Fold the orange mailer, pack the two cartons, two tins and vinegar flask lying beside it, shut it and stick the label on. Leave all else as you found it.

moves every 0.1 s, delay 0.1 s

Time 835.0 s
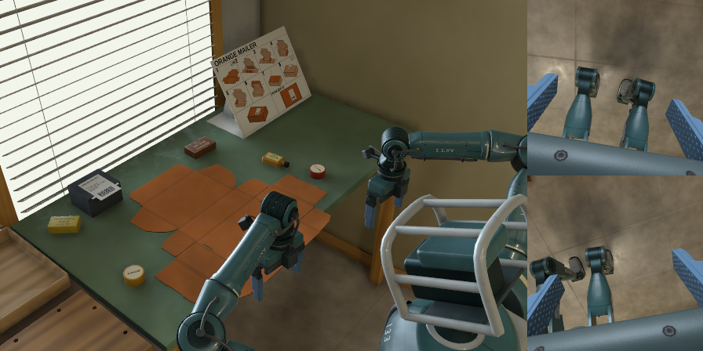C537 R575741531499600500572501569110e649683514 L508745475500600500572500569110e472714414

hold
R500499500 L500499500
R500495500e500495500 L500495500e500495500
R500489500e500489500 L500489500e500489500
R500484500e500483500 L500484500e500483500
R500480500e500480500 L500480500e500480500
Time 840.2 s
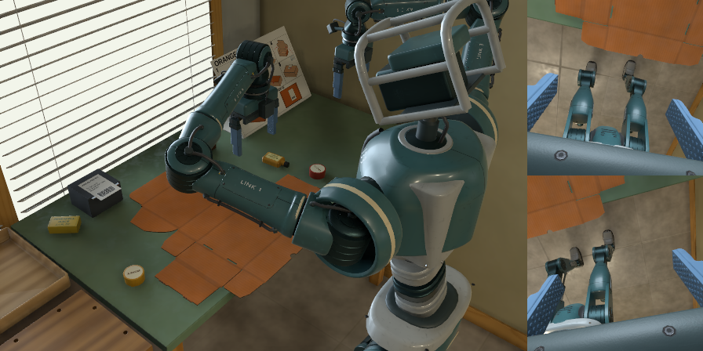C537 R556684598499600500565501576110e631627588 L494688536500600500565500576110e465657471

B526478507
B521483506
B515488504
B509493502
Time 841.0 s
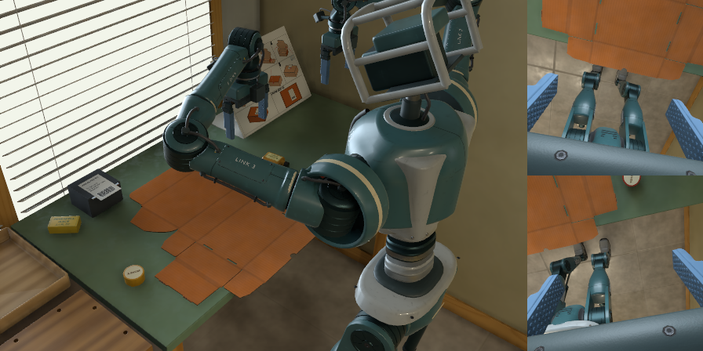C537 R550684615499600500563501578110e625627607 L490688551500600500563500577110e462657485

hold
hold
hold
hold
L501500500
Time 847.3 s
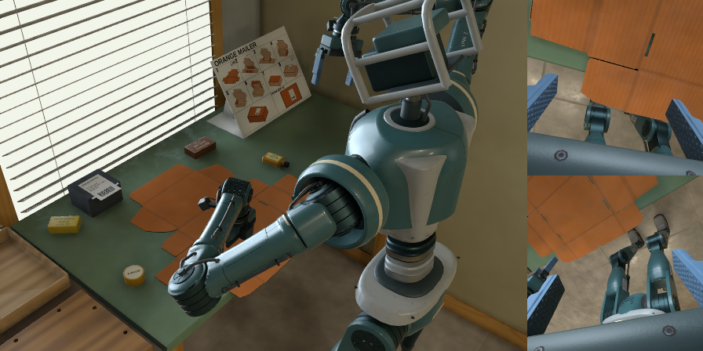C537 R545688608477594477585531542110e631631608 L481764522494599511559495581110e467712442

R482499486471535510500e518517503
R480496488466538509500e519520503
R478492492461540508500e519522503
R478489498457542506500
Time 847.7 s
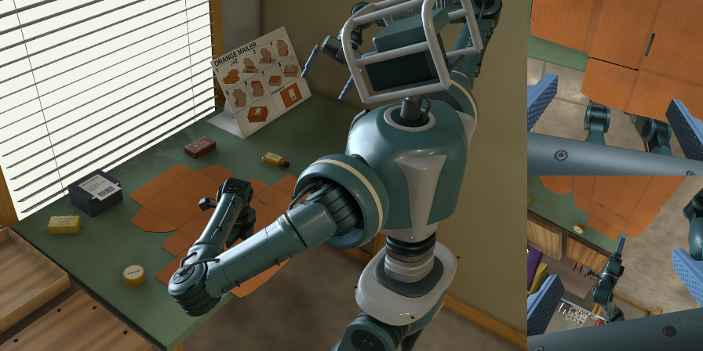C537 R538688603451577460587548486110e639638609 L481765522494599511559495581110e467712442

R477487505452543504500
R478488513447544503500
R480492522443543502500
R483498531438543501500
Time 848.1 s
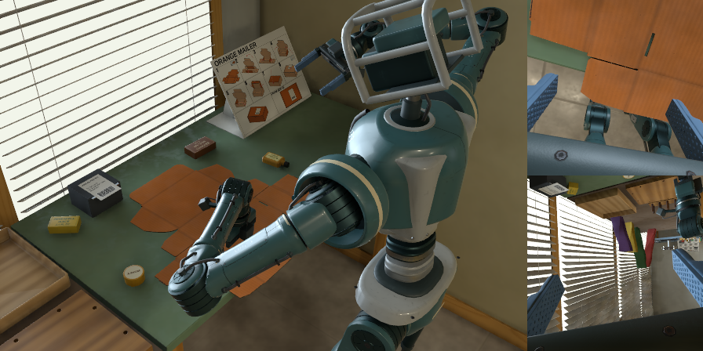C537 R528683606416539462544507411110e646648610 L481765522494599511559495581110e467712442

R487507537434542500500
R491518539433540499500
R494531538432539497500
R498544531433537496500
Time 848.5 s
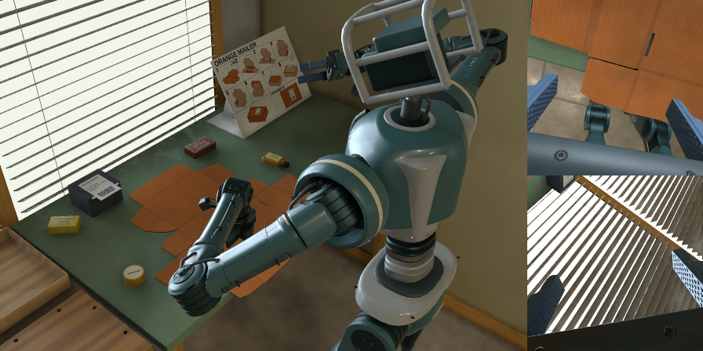C537 R523687622401516494492424436110e650663612 L481764522494599511559495581110e467712442

R501556523433536494500
R502563510436533493500
R505569498440531490500e490537504
R508570485444530488500e487533504
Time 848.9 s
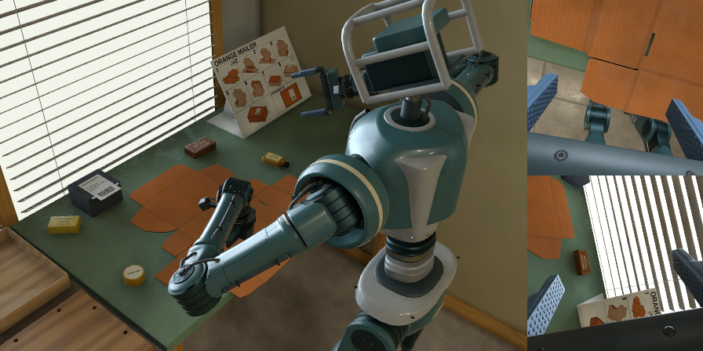C537 R524712629408533521475409534110e649680614 L481764522494599511559495581110e467712442

R511568475450528485500e485532503
R513564468456526483500e483530503
R515558464462523481500e482528503
R516549464468521480500e481525503
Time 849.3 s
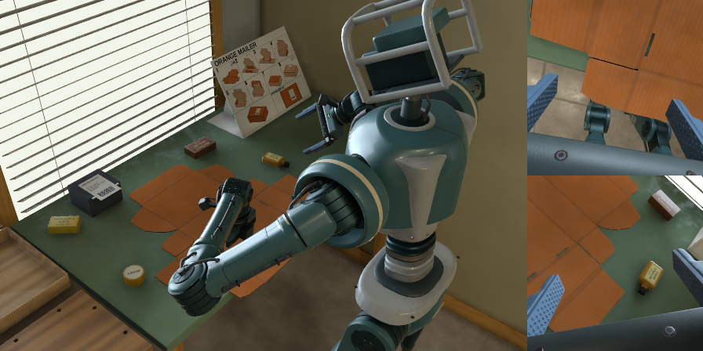C537 R529740618428567519487460591110e643694615 L481764522494599511559495581110e467712442

R518542465474518480500e481522502
R519534469480515480500e482520501
R519529472485513481500e482519500
R517522476489511482500e483516501
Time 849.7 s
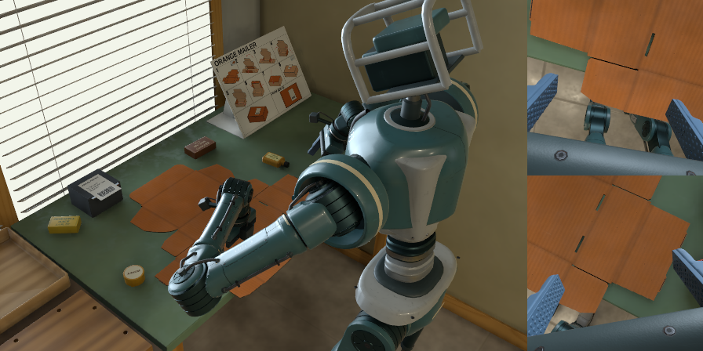C537 R536757604454588506506496600110e636703616 L481765522494599511559495581110e467712442

R516517480491509484500
R514513484494507486500
R513511486496506488500
R510508489497505490500
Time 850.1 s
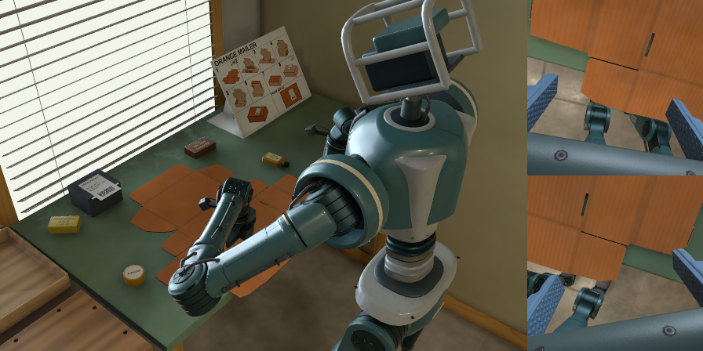C537 R543764596475597501519504598110e629710616 L481765522494599511559495581110e467712442

R508505492498503492500
R506503495499502494500
R503502497499501497500
hold
